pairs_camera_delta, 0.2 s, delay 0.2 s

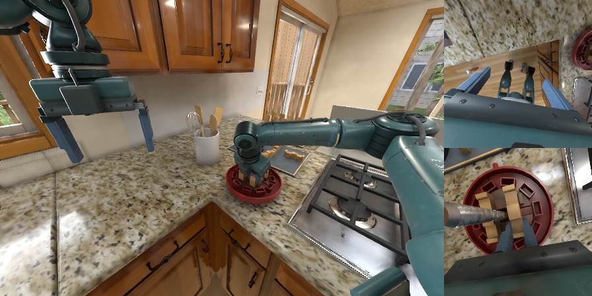R 120 110 540, 27 69 68, 70 34 -62, 21. L -200 2 276, 0 88 48, 95 -15 28, 110. Base. Camera 435, 0 -88 -48

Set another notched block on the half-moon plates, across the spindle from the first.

R: position x=+0 y=+0 z=-1 rotation rx=-0.5 ry=+0.0 rz=+0.0 grip=+15 | L: position x=+0 y=+0 z=+0 | base forward=+0 left=+0 turn_left=+0.0
